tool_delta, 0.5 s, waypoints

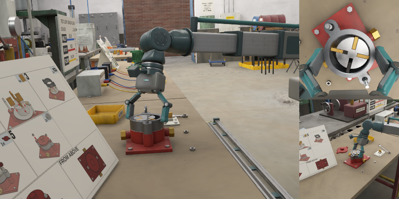R -22 238 891, -16 94 -31, -89 0 46, 96. Base. Camera 302, -1 20 98, 100 5 0

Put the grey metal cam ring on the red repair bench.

R496500511 B500500500
